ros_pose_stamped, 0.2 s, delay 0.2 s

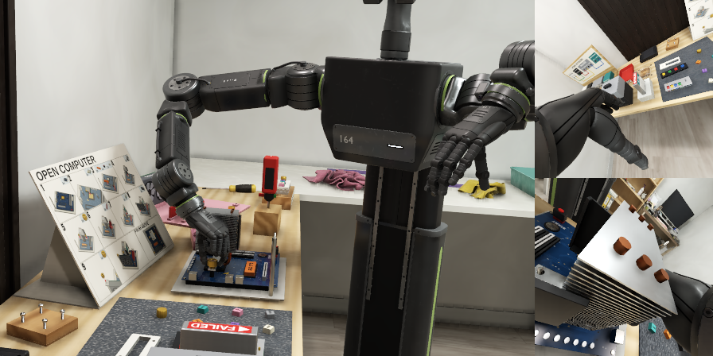R 345 -255 62, 0 1 -100, -28 96 0, 12, tips 11 22 105, 15 57 105, 5 37 62, -8 34 55, -18 34 50. L 494 294 351, 0 0 -100, -87 50 0, 81, tips 13 10 103, 18 -89 104, 3 -90 105, -11 -90 102, -24 -88 86. Base. Camera 1341 517 513, -82 -53 -20, -55 83 6
right_pose: {position: {x: 0.3451, y: -0.2553, z: 0.0624}, orientation: {x: -0.140, y: 0.990, z: 0.003, w: 0.002}}
right_gripper: {position: 0.0122}
right_thumb: {thumb_x: 0.0111, thumb_y: 0.0221, thumb_z: 0.1052}
right_index: {index_x: 0.0146, index_y: 0.0569, index_z: 0.1055}
right_middle: {middle_x: 0.0053, middle_y: 0.0370, middle_z: 0.0615}
right_ring: {ring_x: -0.0080, ring_y: 0.0338, ring_z: 0.0553}
right_little: {little_x: -0.0177, little_y: 0.0339, little_z: 0.0497}
left_pose: {position: {x: 0.4935, y: 0.2942, z: 0.3511}, orientation: {x: -0.500, y: 0.866, z: -0.002, w: 0.000}}
left_gripper: {position: 0.0806}
left_thumb: {thumb_x: 0.0127, thumb_y: 0.0104, thumb_z: 0.1033}
left_index: {index_x: 0.0177, index_y: -0.0891, index_z: 0.1042}
left_middle: {middle_x: 0.0033, middle_y: -0.0896, middle_z: 0.1052}
left_ring: {ring_x: -0.0105, ring_y: -0.0901, ring_z: 0.1021}
left_little: {little_x: -0.0237, little_y: -0.0879, little_z: 0.0857}
base: {forward: 0.0000, left: 0.0000, turn_left: 0.000}

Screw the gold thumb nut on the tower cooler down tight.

right_pose: {position: {x: 0.3453, y: -0.2551, z: 0.0624}, orientation: {x: -0.140, y: 0.990, z: 0.003, w: 0.002}}
right_gripper: {position: 0.0061}
right_thumb: {thumb_x: -0.0036, thumb_y: 0.0275, thumb_z: 0.1043}
right_index: {index_x: 0.0279, index_y: 0.0517, index_z: 0.1055}
right_middle: {middle_x: 0.0053, middle_y: 0.0369, middle_z: 0.0616}
right_ring: {ring_x: -0.0080, ring_y: 0.0332, ring_z: 0.0550}
right_little: {little_x: -0.0176, little_y: 0.0339, little_z: 0.0497}
left_pose: {position: {x: 0.4938, y: 0.2942, z: 0.3509}, orientation: {x: -0.500, y: 0.866, z: -0.002, w: 0.000}}
base: {forward: -0.0001, left: -0.0001, turn_left: 0.000}
